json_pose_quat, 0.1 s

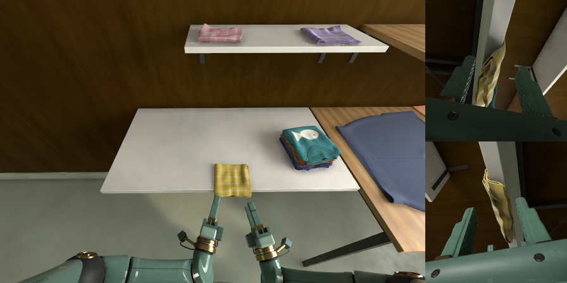R 382 -131 745, 95 25 16, 17 0 -99, 48. L 399 -14 751, 96 -26 10, -11 -2 99, 51. Base. Head 0 48. Camera 155 0 1346, 67 0 -74, 0 -100 0
{"right": {"position": [0.382, -0.131, 0.745], "rotation": [0.594, -0.521, 0.384, -0.478], "gripper": 0.048}, "left": {"position": [0.399, -0.014, 0.751], "rotation": [0.579, 0.542, 0.395, 0.464], "gripper": 0.051}, "base": [0.000, 0.000, 0.000], "head": [0.002, 0.836]}

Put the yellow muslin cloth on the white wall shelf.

{"right": {"position": [0.388, -0.131, 0.744], "rotation": [0.601, -0.507, 0.371, -0.494]}, "left": {"position": [0.412, -0.013, 0.753]}}
